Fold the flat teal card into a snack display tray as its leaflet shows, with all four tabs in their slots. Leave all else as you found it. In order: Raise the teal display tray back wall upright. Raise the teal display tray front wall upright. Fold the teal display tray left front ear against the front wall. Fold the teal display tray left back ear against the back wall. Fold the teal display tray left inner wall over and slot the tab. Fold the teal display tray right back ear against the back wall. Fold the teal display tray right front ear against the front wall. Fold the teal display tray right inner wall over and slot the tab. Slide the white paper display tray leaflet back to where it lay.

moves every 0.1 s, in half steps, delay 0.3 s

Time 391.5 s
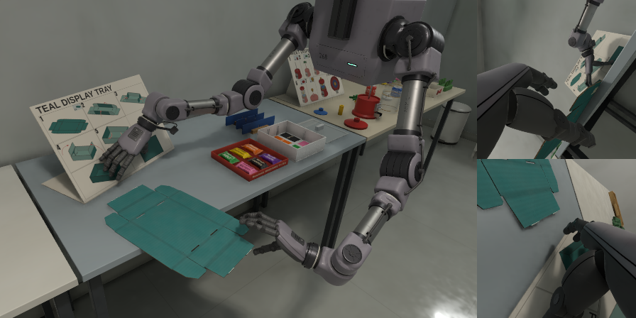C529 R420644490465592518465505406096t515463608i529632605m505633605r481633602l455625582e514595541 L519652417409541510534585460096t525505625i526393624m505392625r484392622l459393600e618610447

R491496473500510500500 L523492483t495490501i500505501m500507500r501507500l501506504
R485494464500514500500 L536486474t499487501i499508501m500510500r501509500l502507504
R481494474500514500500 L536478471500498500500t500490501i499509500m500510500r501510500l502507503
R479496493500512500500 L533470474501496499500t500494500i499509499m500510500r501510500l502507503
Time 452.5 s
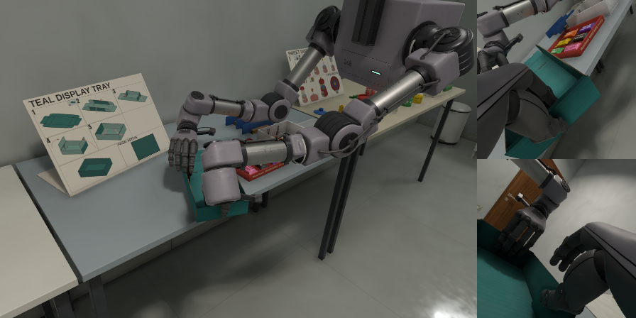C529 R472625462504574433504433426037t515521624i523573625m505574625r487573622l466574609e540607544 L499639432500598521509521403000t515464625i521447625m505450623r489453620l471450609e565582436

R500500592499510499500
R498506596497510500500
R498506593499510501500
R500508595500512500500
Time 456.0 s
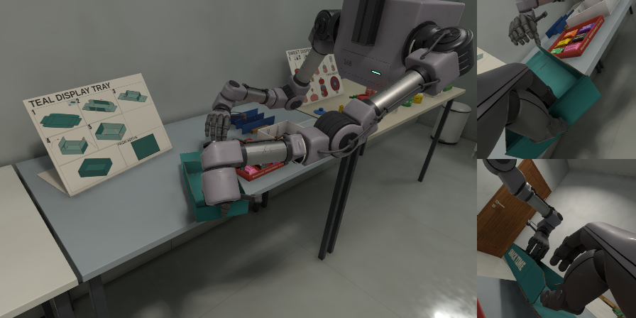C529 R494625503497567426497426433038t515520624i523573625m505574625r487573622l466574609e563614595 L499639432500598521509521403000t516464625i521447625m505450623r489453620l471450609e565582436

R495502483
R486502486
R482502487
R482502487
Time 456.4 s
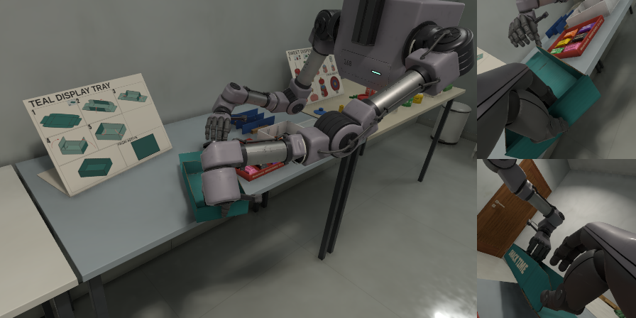C529 R494625498497567426497426433038t515520624i523573625m505574625r487573622l466574609e564616589 L499639432500598521509521403000t516464625i521447625m505450623r489453620l471450609e565582436

R485502484t500501500
R486504480501498499500
R486502477503496500500
R486500474503496500500 Lt505463482i498523488m500508495r500503498
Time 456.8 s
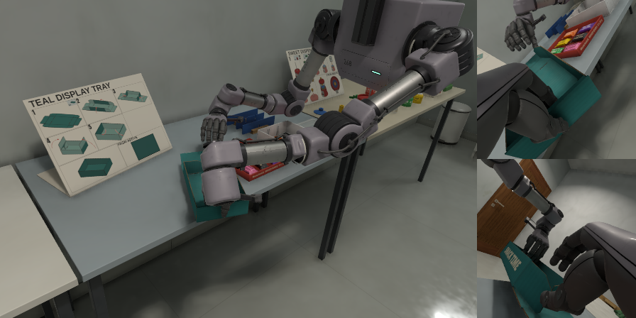C529 R490626495497567426497426433039t515519625i523573625m505574625r487573622l466574609e561617584 L499639432500598521509521403000t516464625i521447625m505450623r489453620l471450609e565582436

R489500472503494500500
R493500470503494500500
R496498467506492500500t500501500
R499496470506492500500
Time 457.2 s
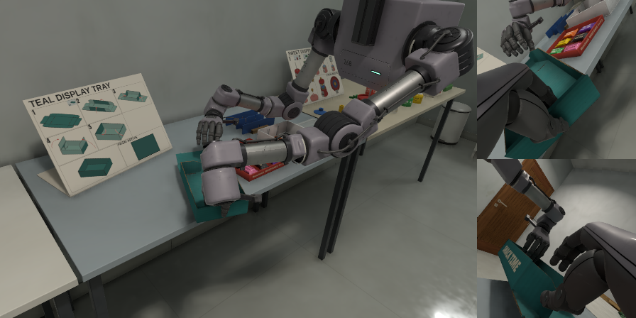C529 R488626490500568427499427432039t515520625i523573625m505574625r487573622l466574609e558617576 L499639432500598521509521403000t516464625i521447625m505450622r489453619l471450609e565582436

R499496479
hold
hold
Rt501501499
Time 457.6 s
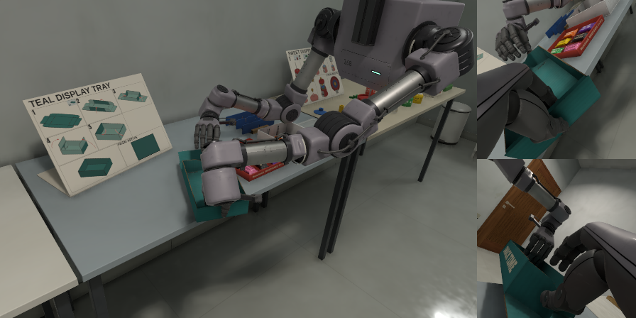C529 R487626484503570429503429430038t515520625i523573625m505574625r487573622l466574609e555617569 L499639431500598521509521403000t516464625i521447625m505450622r489453620l471450609e565582436

R500500497501498501500
R502502484506492500500
R503504469508484500500t500501500 Lt504463482m500507496r500502499
R506504461510480502500
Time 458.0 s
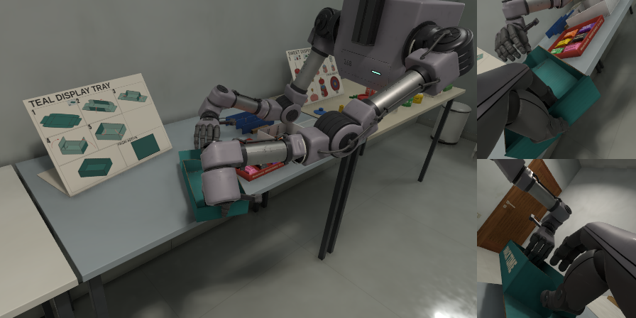C529 R488626484503571429503429429038t515520624i523573625m505574625r487573622l466574609e555617568 L499639432500598521509521403000t516464625i521447625m505450622r489453620l471450609e565582436

R512504461510480502500
R519504465510482502500
R525504468510482502500t500501501
R526502472508482503500
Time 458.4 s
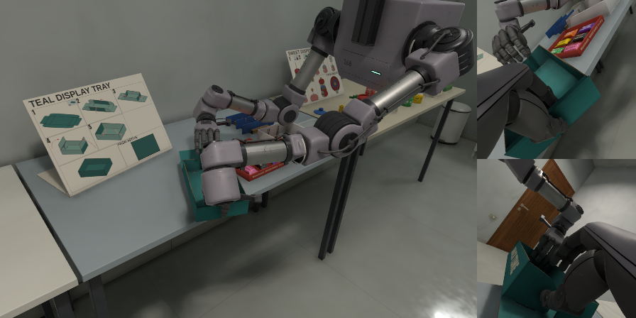C529 R489627477512575435513434426038t515521624i523573625m505574625r487573622l466574609e551615557 L499639432500598521509521403000t515464625i521447625m505450622r489453620l471450609e565582436

R526500478507482502500
R527500485507486502500
R526500489506488503500t499500500
R527500493504490501500
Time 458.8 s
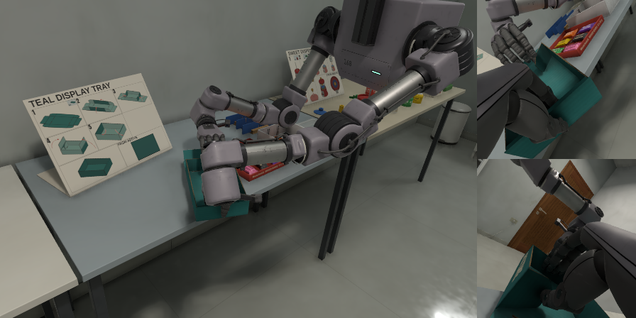C529 R495628471519579442525439424037t515521625i523573625m505574625r487573622l466574609e550614548 L499639432500598521509521403000t515464625i521448625m505449622r489452620l471450609e565582436

R524498496503492500500
R514500497t500499499
R501502499500500500500t501499499
R479502507497508500500
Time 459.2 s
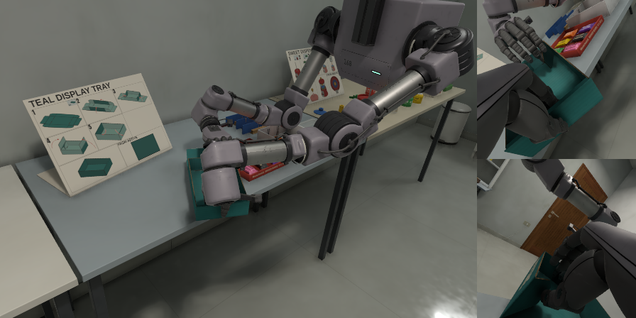C529 R501628469522582447531442425037t514521625i523573625m505574625r487573622l466574609e553614544 L499639432500598521509521403000t515464625i521448625m505449623r489451620l471450609e565582436

R457500516494516497500
R449498530492520497500
R454494539493522498500
R465492553492524497500
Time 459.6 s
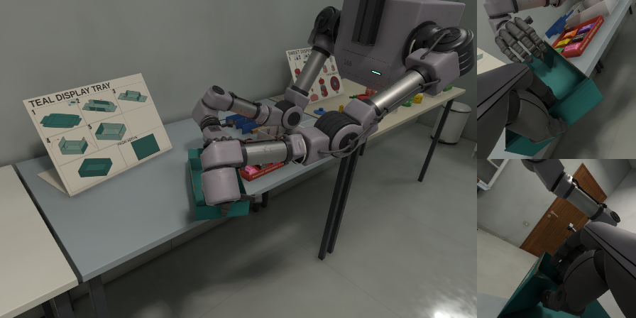C529 R497628471520580444526441424038t515520624i523573625m505574625r487573622l466574609e551614547 L499639432500598521509521403000t515464625i521448625m505449623r489451620l471450609e565582436

R473492565490526498500
R467492579492526500500
R459492581494524500500
R450492584494522500500
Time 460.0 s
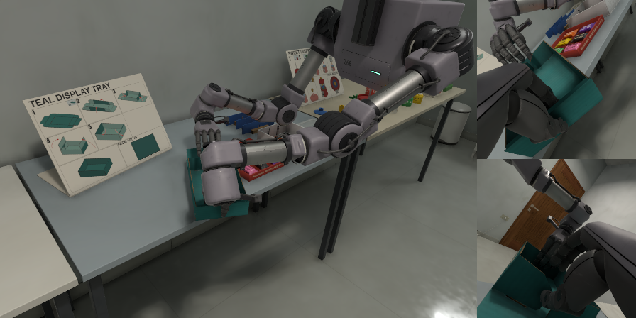C529 R488626481510576436512435425038t515520624i523573625m505574625r487573622l466574609e551615562 L499639431500598521509521403000t515464625i521448625m505449622r489451620l471450609e565582436

R449496582496522499500
R455506577497522500500 Lt506463482r500505498
R461518566496520501500
R472542540496518501500
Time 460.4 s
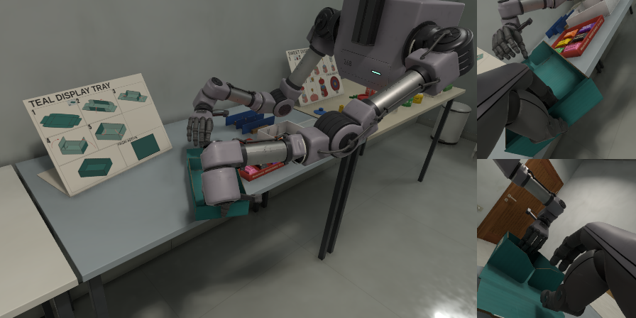C529 R478624499499574433499433426038t515520624i523573625m505574625r487573622l466574609e549613583 L499639432500598521509521403000t515464625i521448625m505449622r489451620l471450609e565582436

R483556517497514500500
R494542503499508501500
R499516499500504500500
R499502501
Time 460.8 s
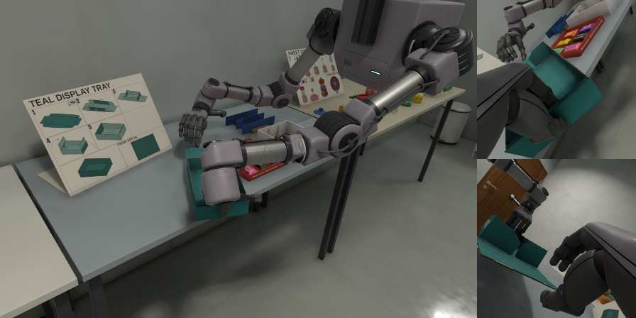C529 R471632509490572431489431429038t515520624i523573625m505574625r487573622l466574609e550611591 L499639432500598521509521403000t515464625i521448625m505449622r489452620l471450609e565582436

hold
hold
hold
R513464502501498501500
